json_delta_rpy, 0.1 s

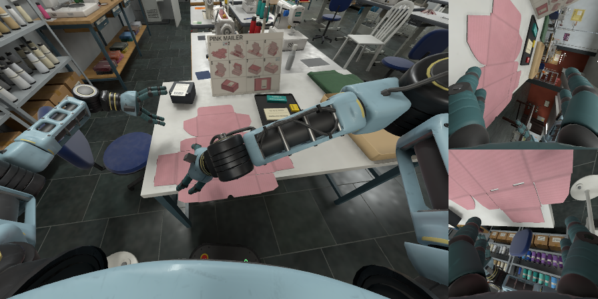R 349 113 936, 33 50 -80, -94 20 -27, 112, tips 19 -66 131, 19 66 131, -19 66 131, -19 -66 131. L 599 275 964, 34 -87 -36, 26 -28 92, 112, tips 19 66 131, 19 -66 131, -19 -66 131, -19 66 131. Base. Head 3 53. Camera 128 6 1332, 60 3 -80, 6 -100 0

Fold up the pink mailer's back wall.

{"right": {"position": {"x": -3.7, "y": -17.4, "z": -0.8}, "rotation": {"roll": -5.9, "pitch": -1.5, "yaw": 2.2}}}
